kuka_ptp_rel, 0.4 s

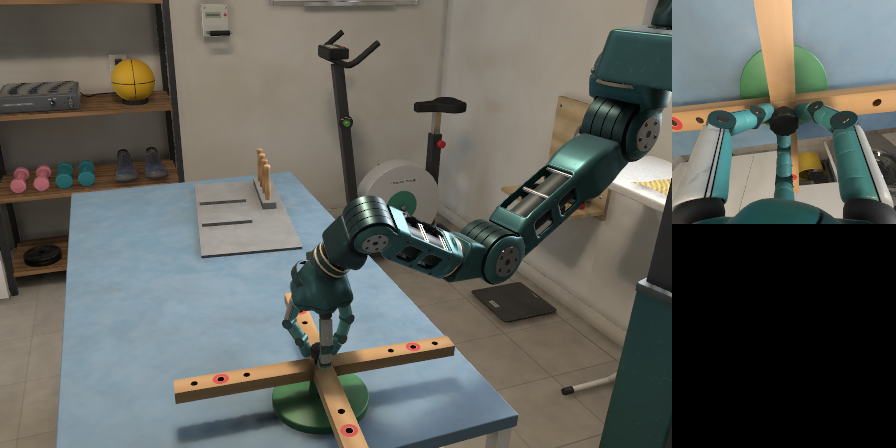R joints -86 53 67 -30 -92 -137, 176 578 100, 0 0 -100, -82 -57 0, 29, tips 0 -23 153, 20 12 152, -19 11 153. Torso joints 632. Base. Camera -493 1038 673, 74 -54 -40, -58 -81 2

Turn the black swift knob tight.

PTP_REL {A1 -1.21, A2 9.59, A3 -21.16, A4 -9.24, A5 -10.19, A6 32.25}
GRIP(28.2)
SET_thumb({thumb_x 0.0, thumb_y -13.7, thumb_z 5.3})
SET_index({index_x 15.4, index_y 8.9, index_z 7.1})
SET_middle({middle_x -17.5, middle_y 9.9, middle_z 8.2})
